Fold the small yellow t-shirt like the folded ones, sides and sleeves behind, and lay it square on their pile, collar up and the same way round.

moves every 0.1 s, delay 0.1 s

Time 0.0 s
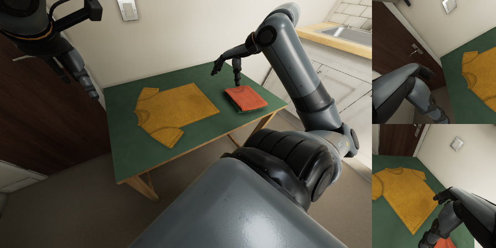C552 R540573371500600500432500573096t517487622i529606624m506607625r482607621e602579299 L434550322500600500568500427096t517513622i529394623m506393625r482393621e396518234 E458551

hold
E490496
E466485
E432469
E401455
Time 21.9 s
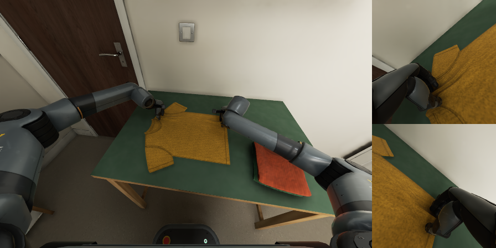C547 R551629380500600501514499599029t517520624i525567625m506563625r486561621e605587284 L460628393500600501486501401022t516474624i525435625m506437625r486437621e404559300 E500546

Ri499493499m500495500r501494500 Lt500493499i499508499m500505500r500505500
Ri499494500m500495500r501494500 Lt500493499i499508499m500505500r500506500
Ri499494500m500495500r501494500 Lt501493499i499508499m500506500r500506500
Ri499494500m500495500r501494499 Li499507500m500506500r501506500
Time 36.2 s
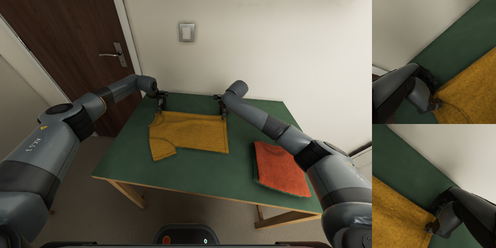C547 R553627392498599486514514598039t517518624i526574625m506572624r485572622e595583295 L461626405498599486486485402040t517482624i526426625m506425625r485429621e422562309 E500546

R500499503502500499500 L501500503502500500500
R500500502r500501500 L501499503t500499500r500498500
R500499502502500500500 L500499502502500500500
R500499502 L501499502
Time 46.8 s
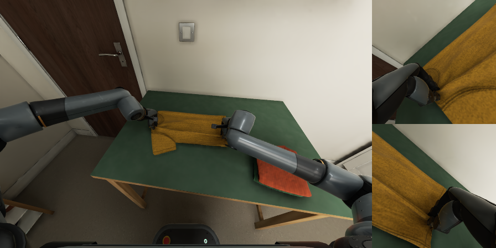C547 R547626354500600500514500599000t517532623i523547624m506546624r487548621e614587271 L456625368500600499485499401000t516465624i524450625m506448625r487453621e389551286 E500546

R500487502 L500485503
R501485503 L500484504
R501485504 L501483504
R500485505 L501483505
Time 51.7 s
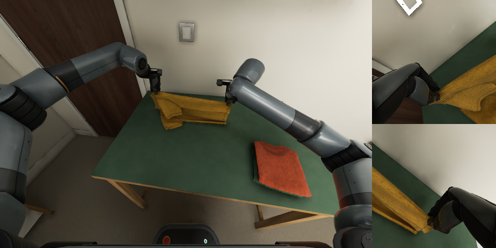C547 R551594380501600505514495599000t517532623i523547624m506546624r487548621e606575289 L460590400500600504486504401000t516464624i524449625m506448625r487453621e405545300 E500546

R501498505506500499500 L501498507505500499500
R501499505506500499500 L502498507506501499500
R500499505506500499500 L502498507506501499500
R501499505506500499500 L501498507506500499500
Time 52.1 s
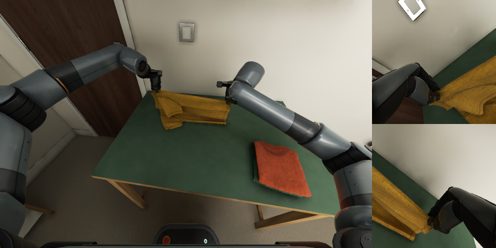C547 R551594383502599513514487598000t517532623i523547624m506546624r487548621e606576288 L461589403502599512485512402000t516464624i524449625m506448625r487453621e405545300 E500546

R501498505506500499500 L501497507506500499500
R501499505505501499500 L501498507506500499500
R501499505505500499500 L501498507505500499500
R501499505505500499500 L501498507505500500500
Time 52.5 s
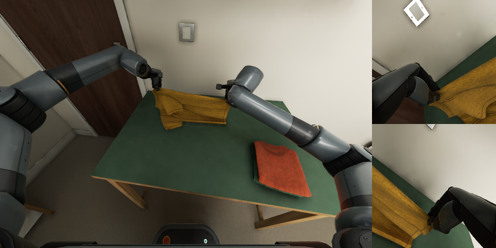C547 R551593385503598521514479597000t517532623i523547624m506546624r487548621e606577288 L461588407503598521486521403000t516464624i524449625m506448625r487453621e405546300 E500546

R501498504505500499500 L502498506505500499500
R501499503505500500500 L502498505504500499500
R501499503504500500500 L500499504503500500500
R500499503503500500500 L500499503503500500500
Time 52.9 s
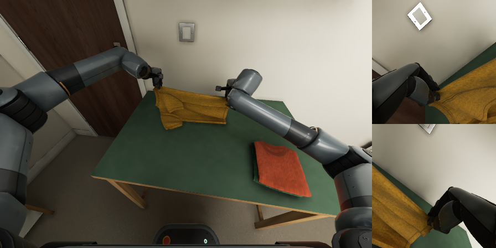C547 R552593388504596528514472595000t517532623i523547624m506546624r487548621e607578287 L462587410504596528486528405000t516464624i524449625m506448625r487453621e405546300 E500546

Re501497500
L500500501
hold
hold
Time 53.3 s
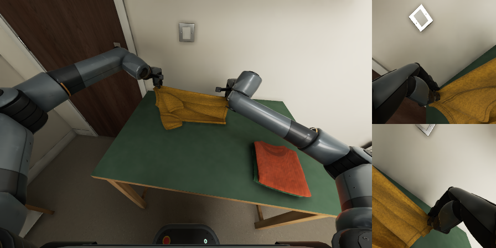C547 R552593389504595531514469594000t517532623i523547624m506546624r487548621e607578286 L462587411504595530486530406000t516464624i524449625m506448625r487453621e405547300 E500546

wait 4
L500499499
R500501498 L500501496501499499500
R500502497500500499500 L499502494
R500502496 L498503492
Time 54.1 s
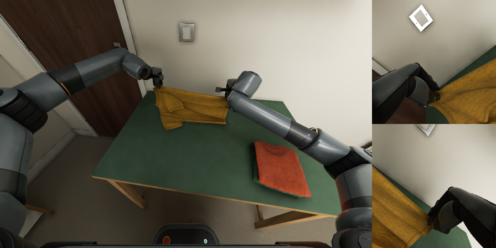C547 R552593388504595531514469594000t517532623i523547624m506546624r487548621e607578286 L462587410505595531486531406000t516464624i524449625m506448625r487453621e405546300 E500546

R499503495 L498503491
R499504494 L498504490
R499504494 L498504490
R500504494 L499504490
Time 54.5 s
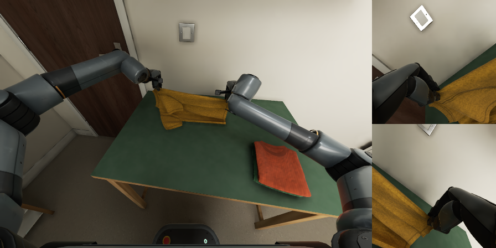C547 R552594386505595531514469594000t517532623i523547624m506546624r487548621e608579285 L461589406505595531487531406000t516464624i524449625m506448625r487453621e402546298 E500546

R500505493 L498504489
R499505493 L498505489
R498506492 L498505488
R499507492 L498504488
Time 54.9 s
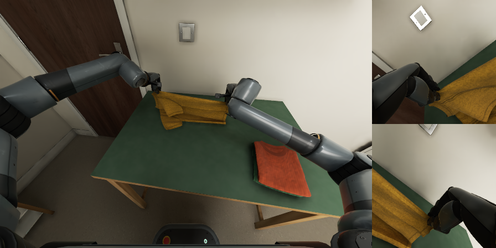C547 R551597383505595531513469594000t517532623i523547624m506546624r487548621e609580283 L461591402505595531487531406000t516464624i524449625m506448625r487453621e398546295 E500546

R499507491 L499504488
R499508491 L498505489
R499509492 L498506489
R499508492 L498508489
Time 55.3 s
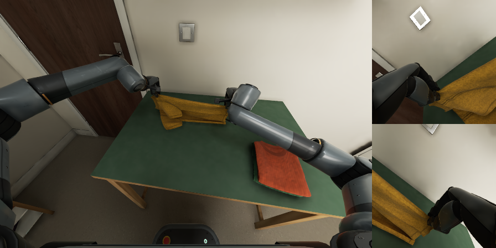C547 R551600380505595531514469594000t517532623i523547624m506546624r487548621e610581281 L460593397505595531487531406000t516464624i524449625m506448625r487453621e395546292 E500546

R499509492 L499510490
R499510493 L499511490
R498510493 L498512491
R498510493 L498513491
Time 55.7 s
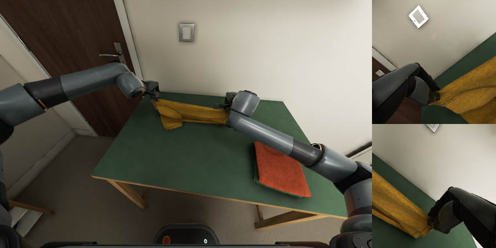C547 R550604376505595531514469594000t517532623i523547624m506546624r487548621e611583278 L460597392505595531487531406000t516464624i524449625m506448625r487453621e393547290 E500546

R499510493 L499514491
R499511493 L498515491
R499511493 L498516491
R499510493e503501495 L499515491e497501497
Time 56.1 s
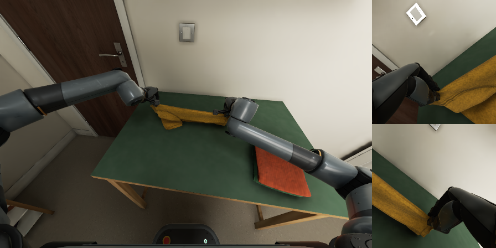C547 R550608373505595531514469594000t517532623i523547624m506546624r487548621e612585276 L459604389505595531487531406000t516464624i524449625m506448625r487453621e391548288 E500546

R499510493 L499514491
R499510492 L499513491
R499511492 L499513490
R499511492 L498512490
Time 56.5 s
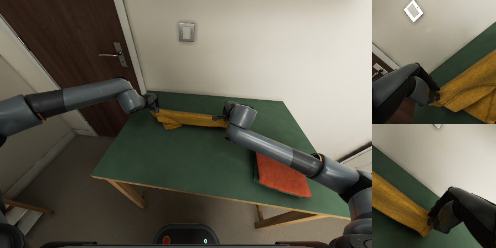C547 R549613370504595531514469594000t517532623i523547624m506546624r487548621e613587273 L458611384505595531487531406000t516464624i524449625m506448625r487453621e390550286 E500546

R499510491 L498511491
R499511491 L498511491
R499510491 L499511490
R498510491 L499511491
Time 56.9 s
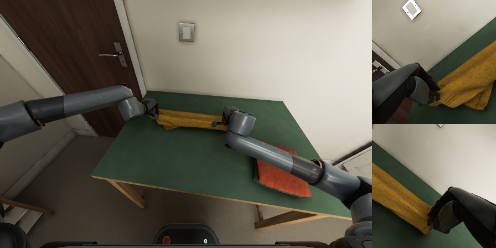C547 R549617366505595531514469594000t517532623i523547624m506546624r487548621e613588271 L457615381505595531487531406000t516464624i524449625m506448625r487453621e389551285 E500546

R498510491 L499510491
R498509492 L499509491
R499508491 L499508491
R499507491 L498507491
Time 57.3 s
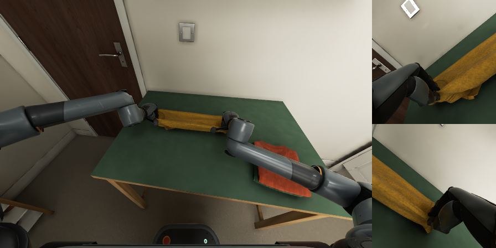C547 R548622363505595530514469594000t517532623i523547624m506546624r487548621e614590268 L457619377505595531487531406000t516464624i524449625m506448625r487453621e387552283 E500546

R499506491 L498506491
R499505492 L499505491
R499504492e502499496 L499505492
R499505491e503498496 L499505492
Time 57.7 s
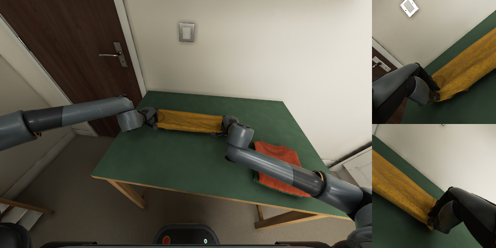C547 R548624359504595531514469594000t517532623i523547624m506546624r487548621e614591265 L456622373504595531487531406000t516464624i524449625m506448625r487453621e386553281 E500546

R499504492 L499504492
R499503492 L499503492
R499503493 L499503493
R499503493 L499503493
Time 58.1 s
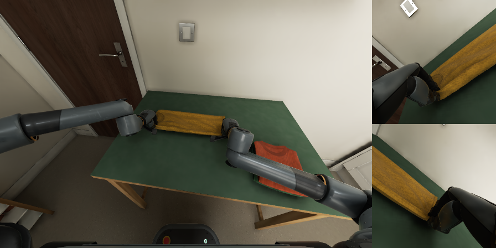C547 R547626355504595530514469594000t517532623i523547624m506546624r487548621e615591264 L456624369504595531487531406000t516464624i524449625m506448625r487453621e385553280 E500546

R499502494 L499502494
R499501496
hold
L500500499
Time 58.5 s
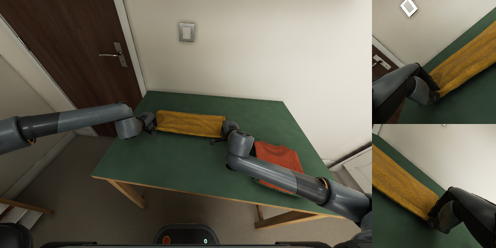C547 R547627353504595531514469594000t517532623i523547624m506546624r487548621e616591262 L456625367504595531487531406000t516464624i524449625m506448625r487453621e384554279 E500546

hold
hold
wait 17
Rt503528489i499486493m500493496r500501500 L500500500499500500500t504469487i499517493m500508496r500499500
R500500499499500500500t502517494i500498498m500504499r499509502 L500499499t503482493i500505497m500499499r499491501
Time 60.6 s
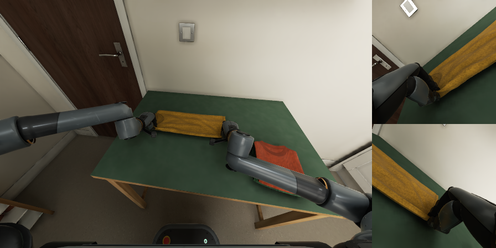C547 R547627353504595530514469594000t517532623i523547624m506546624r487548621e615591262 L456625367504595531487531406000t516464624i524449625m506448625r487453621e384553278 E500546

R500499498498500500500t501496499i502518502m500521501r498524502 L499499498498500500500t501507499i501485500m500486500r498477502
R499498497498500500500t500482500i503528501m500529501r498526501 L499499497498500501500t501521500i503472501m500473501r498475501
R499499497498500500500t500476501i502526500m500524500r498524499 L500499497497501501500t500526500i502476500m500477500r498477499
R499499497497500501500t499483501r499511498 L500499497497501500500t500518500i502483499m500485500
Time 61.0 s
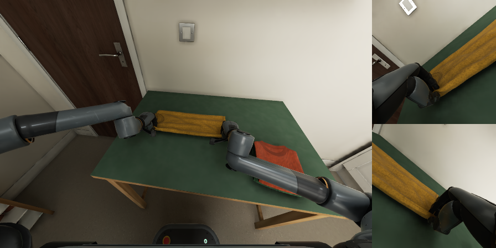C547 R547627352504596528514471595017t517530622i525562625m506564625r486568623e616591263 L455625366504596528487529405017t517469623i525437625m506435625r486433623e384553278 E500546

R499499497497500501500t500493500i501508499m500507499r499505499 L500499497497500500500m500495499
R500499496497500500500t500499500 L500500497497500501500t500501500i500498500
R500499497497500500500m500502500r500501500 L500500497497500501500
R499499498 L500499498497500500500
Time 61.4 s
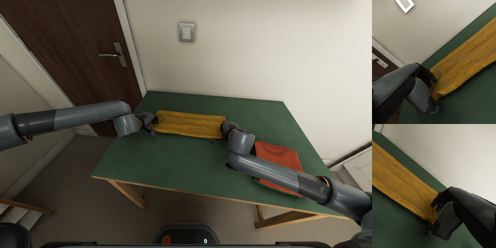C547 R546626351504597524514475596049t517513623i526579624m506579624r485579621e616590263 L455625365504597524486524404050t517486623i527420625m506421624r484420621e384552278 E500546

R499499498498500501500 L499499498498500500500
L499499498
R500499499499500500500 L500500498499500500500
R500500499
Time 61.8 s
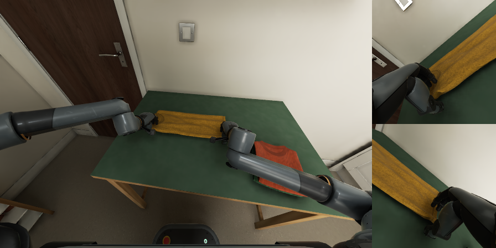C547 R546626350503598521514478597049t517514623i527580624m506579624r484580621e616590263 L455625364503598521486521403049t517486624i526421625m506421624r484420621e384551278 E500546

hold
hold
R500493499499500500500 L500495500499500500500
R500486498497500500500 L500490500498500501500
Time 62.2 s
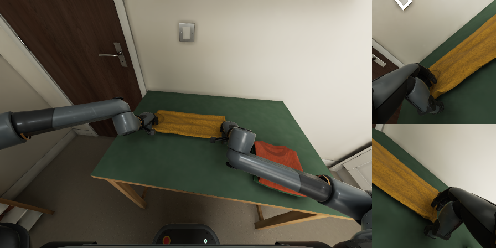C547 R546626349503598521514479597049t517514623i527580624m506579624r484580621e616590263 L455625363503598520486520403049t517486624i526421625m506421624r484420621e384551278 E500546

R500482497496500501500 L499486499498500501500
R501481497496499501500e503488506 L500485498497500500500
R502481498496498500500 L500484498496500500500
R502481500496496500500 L500483498496499501500
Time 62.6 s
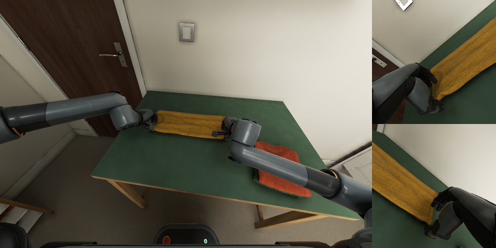C547 R546618348502599515513485598049t517514623i527580624m506579624r484580621e617587265 L455619363503599516486516402049t517486624i526421625m506421624r484420621e384548278 E500546

R505481501496493500500 L500483497497497501500
R508480500497491500500 L501483496497495500500
R510480500497490500500 L502482495496493500500
R513481501496489500500 L503482495496493500500
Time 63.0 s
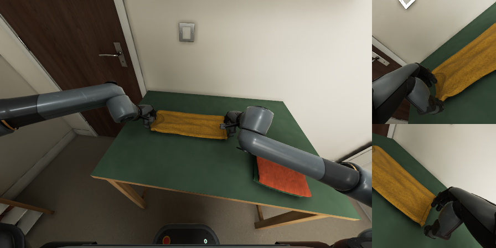C547 R549609348501600510500490600049t517514623i527580624m506579624r484580621e621578264 L455610361501599510493510401049t517486624i526421625m506420624r484420621e384544278 E500546

R516483502496489500500 L505484494496493500500
R518484503497490500500 L506485493496494500500
R519485503497491500500e508475489 L506485493497494501500
R519487503497491500500 L506486493497494501500
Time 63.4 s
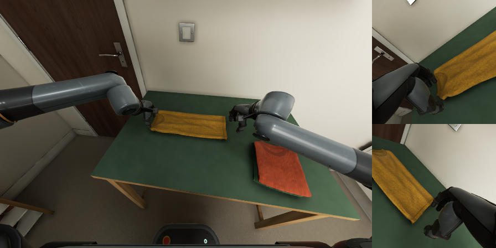C547 R556603349500600505486495599049t517514623i527580624m506579624r484580621e624570260 L457604358501600505501505400049t517486624i526421625m506420624r484420621e385542279 E500546

R519490503497492500500 L506488493497495500500
R519492504498493500500 L506490493497495500500
R517494504498494500500 L505492494498496500500
R514495504498495500500 L505494495498497500500
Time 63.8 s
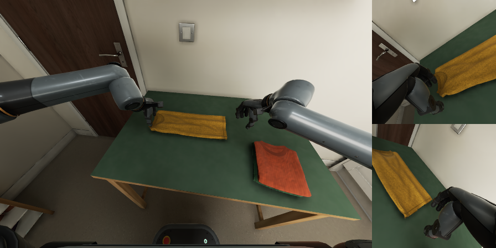C547 R564599351500600501475499597049t517514623i527580624m506579624r484580621e627562256 L460599355500600501509501400049t517486624i526421625m506420624r484420621e387540281 E500546

R508497502499497500500 L503497497499498500500
L501499500
hold
hold
B500500502
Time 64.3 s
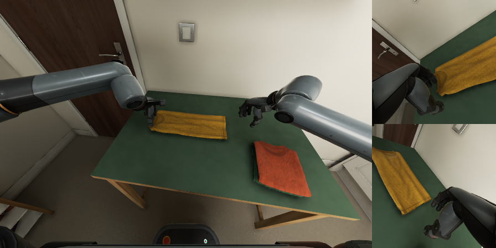C547 R567598351500600500471500596049t517514623i527580624m506579624r484580621e627560255 L461598354500600500512500401049t517486624i526421625m506420624r484420621e388540282 E500546

B503500511
B509500529
R498500502 L498501500 B515501547
B517501556
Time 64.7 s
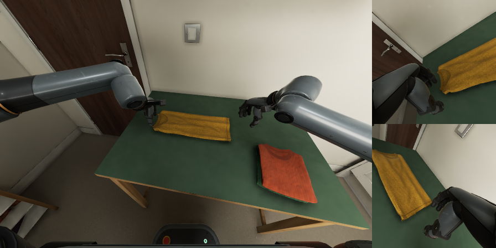C546 R566598352500600500471500596049t517514623i527580624m506579624r484580621e627560252 L461598354500600501512501401049t517486624i526421625m506420624r484420621e388540284 E500546

B516501553
B513501540
B507500521
R502499498 L502498499
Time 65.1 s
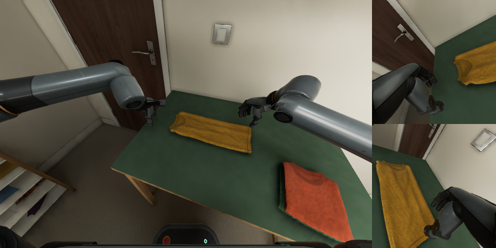C547 R567598351500600500471500596049t517514623i527580624m506579624r484580621e628560253 L461598354500600500512500401049t517486624i526421625m506420624r484420621e389540282 E500546

R503500498
hold
L500500500
hold
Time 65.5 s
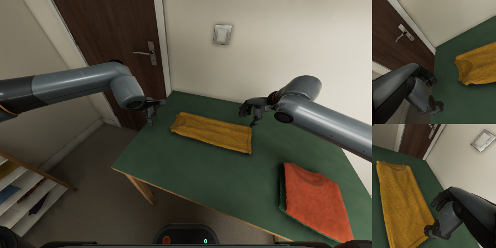C547 R567598351500600500471500596049t517514623i527580624m506579624r484580621e627560255 L461598354500600500512500401049t517486624i526421625m506420624r484420621e387540282 E500546

hold
hold
R499500503500498500500 L504500498500498500500
R498500507500496501500 L508500497500497500500
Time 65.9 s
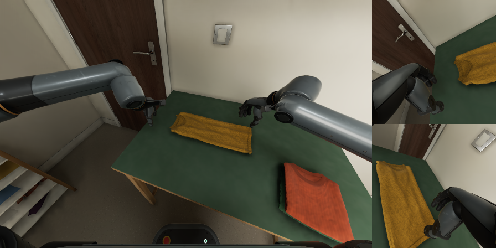C547 R567598351500600500471500596049t517514623i527580624m506579624r484580621e627560255 L461598354500600500512500401049t517486624i526421625m506420624r484420621e388540282 E500546

R498500510499494501500 L511500497501496499500
R497501510499493501500 L513500497501495499500
R497500510500493501500 L514500496500494499500
R496500511500493501500 L515501496500494499500
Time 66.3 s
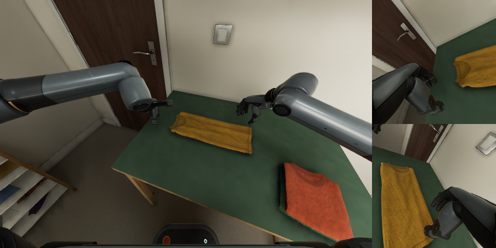C547 R566598355499600499462501593049t517514623i527580624m506579624r484580621e626562259 L466598353501600501519501402049t517486624i526421625m506420624r484420621e390540285 E500546

R496501512500492501500 L515501496501494499500
R496501513500492501500 L517501496501494499500
R496501513500491501500 L518502496500493499500
R495501513499490502500 L519502496500493499500
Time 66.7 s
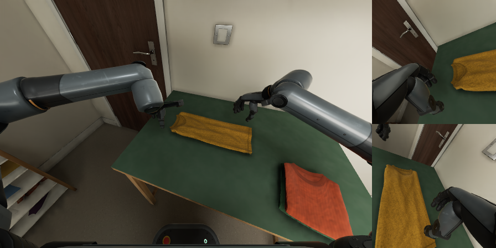C547 R564598361498600499451500587049t517514623i527580624m506579624r484580621e624566264 L473599351502600502528501404049t517486624i526421625m506420624r484420621e395541291 E500546

R494502513499490502500 L519502496501493499500
R494502513500490501500 L519502496501492499500
R493503512500490501500 L520503496500492499500
R493503512500489502500 L521503496500492499500
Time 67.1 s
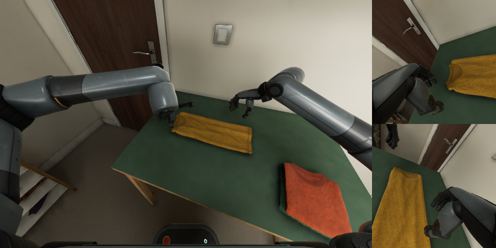C547 R561600367496600497439500579049t517514623i527580624m506579624r484580621e620569271 L482600349504600503539502408049t517486624i526421625m506420624r484420621e403543298 E500546

R492503512499489502500 L521503497501491499500
R491503510499489501500 L521504497501491499500
R490503508500489501500 L521504497501491499500
R490504507500489502500 L521504497501491499500
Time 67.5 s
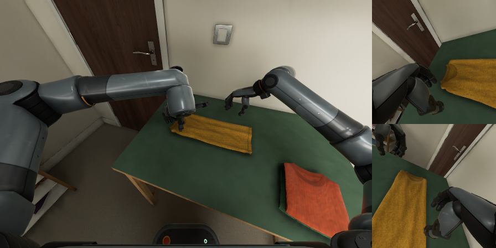C547 R557601371494600495426499567049t517514623i527580624m506579624r484580621e615572279 L491601348504600505551502414049t517486624i526421625m506420624r484420621e413545305 E500546

R490504506499489502500 L521505497501492499500
R489504506499489501500 L521506498501492499500
R488506505500490501500 L521507498501492499500e526500508
R488507504500490501500 L520508499501493500500e529494507
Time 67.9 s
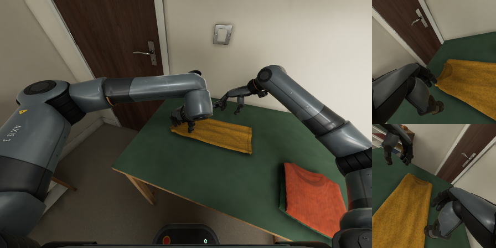C547 R552603374493599493415498553049t517514623i527580624m506579624r484580621e609574286 L501604347505600507563502422049t517486624i526421625m506420624r484420621e427547311 E500546

R489508504499490501500 L520508499501493500500e528489505
R489509505499491501500 L520509500501492499500e529492504
R489510505499491500500 L519509500501492499500e526498503
R489511504500491500500 L519510500501493499500e526499502
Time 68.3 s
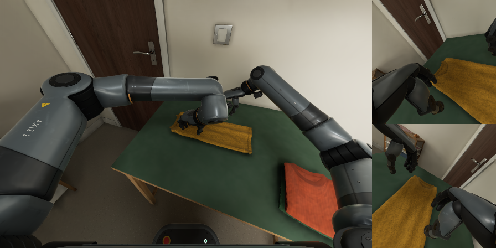C547 R548607376493599491409497542049t517514623i527580624m506579624r484580621e605575290 L509607347505599509571503429049t517486624i526421625m506420624r484420621e437544312 E500546

R489511504500492501500 L518510501502494499500e527498501
R491511503499492501500 L517510502502494500500e524501500
R491510503499492501500 L516510501501494500500
R490510504500493501500 L515510502501494499500
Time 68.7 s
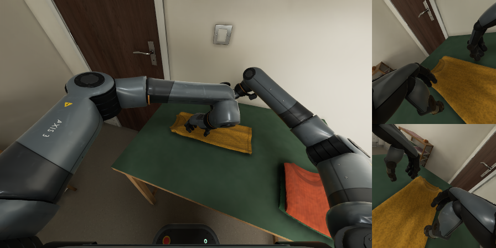C547 R543612377493599489404497529049t517514623i527580624m506579624r484580621e599577295 L516612348504599512577504437049t517486624i526421625m506420624r484420621e448544313 E500546

R491510504500493500500 L514510502501494499500
R492510503500493500500 L514509502501495499500
R492509502500494500500 L513509501501495500500
R493509502499495500500 L511508501501495500500
